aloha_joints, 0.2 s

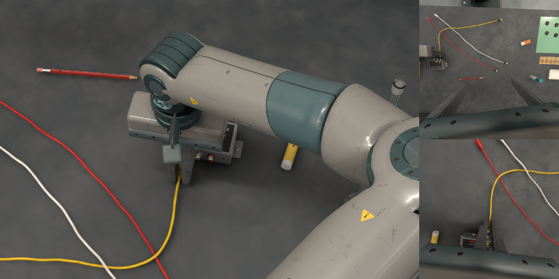R joints 107 50 -119 108 -85 71 -115, 578 -306 26, 0 0 -100, 18 98 0, 9. L joints 117 -2 -110 42 -57 97 -139, 729 -5 305, 0 0 -100, 0 100 0, 128. Torso joints 606. Camera 58 -344 952, 53 0 -85, 1 -100 2
[2.045, -0.035, -1.921, 0.727, -0.994, 1.697, -2.427, 1.00, 1.868, 0.865, -2.084, 1.887, -1.477, 1.238, -2.007, 0.07, 0.606]

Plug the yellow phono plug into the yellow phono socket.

[2.045, -0.035, -1.921, 0.727, -0.994, 1.697, -2.427, 1.00, 1.866, 0.861, -2.084, 1.878, -1.482, 1.237, -2.008, 0.00, 0.606]
